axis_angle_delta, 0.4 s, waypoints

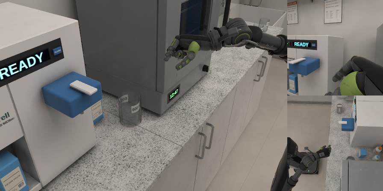R 485 -20 379, 20 74 -65, 95 3 32, 18, tips 16 25 114, 18 69 113, 6 50 70, -12 46 64, -26 44 58. Camera 117 624 747, 50 -67 -56, -81 -59 -1

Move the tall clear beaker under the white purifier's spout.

position: 6.6 -0.9 -6.4; rotation: -0.95 0.07 -0.31 17.5; gripper: 0.6; thumb: 0.0 0.8 0.0; index: 0.0 -0.1 0.0; middle: 0.0 0.1 0.0; ring: 0.0 0.0 -0.1; little: 0.0 0.1 0.0
